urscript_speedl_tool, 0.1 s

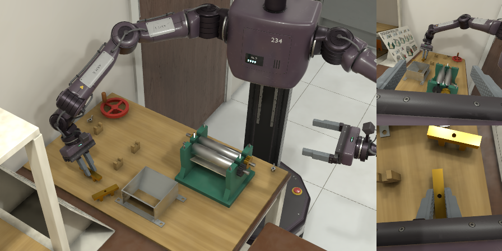R -332 1384 1284, 37 88 -28, -60 0 -80, 17. L 350 1056 1107, -92 7 39, 39 -6 92, 110. Base. Camera 1432, 0 67 74, 100 0 0

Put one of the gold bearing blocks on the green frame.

speedl(in_tool([0.071, -0.017, -0.085, -0.01, 0.00, 0.08]), a=5) # right
rq_move(254) # right
speedl(in_tool([-0.001, -0.005, 0.002, 0.00, 0.00, 0.00]), a=5) # left
rq_move(0) # left
set_base([0.000, 0.000, 0.00])
